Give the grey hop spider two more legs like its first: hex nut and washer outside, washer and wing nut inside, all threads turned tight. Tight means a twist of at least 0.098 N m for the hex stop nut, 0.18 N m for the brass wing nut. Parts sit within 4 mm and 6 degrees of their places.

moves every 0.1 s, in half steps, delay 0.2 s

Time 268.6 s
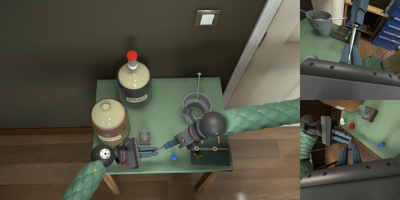C563 R518775339430570487558567546013e681743360 L509787338592534519520500402008e412753211

R502498499423580485500e492510500
R501496498421580486500
R501498498421580486500
R501498498421580486500
R502498499423580485500e492510500
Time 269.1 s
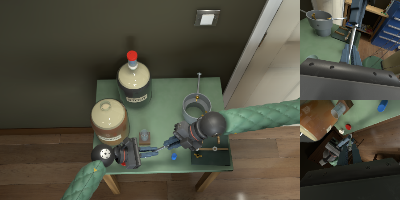C563 R518775339430571487566556449013e681746360 L509787338592534519520500402008e412753211

R502498499421582486500
R501498498421580486500
R501498498421580486500
R501498498423580485500
R501498498423580485500e494512500
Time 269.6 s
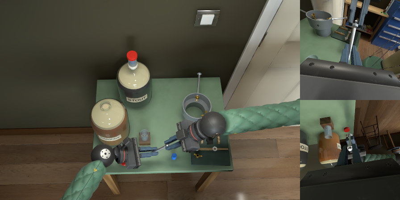C563 R518775339430570487510491401013e681749359 L509787338592534519520500402008e412753211

R501498498421580486500
R502498499423580485500
R502498499422580483500
R501498498423578485500
R501498498421580486500e491516498
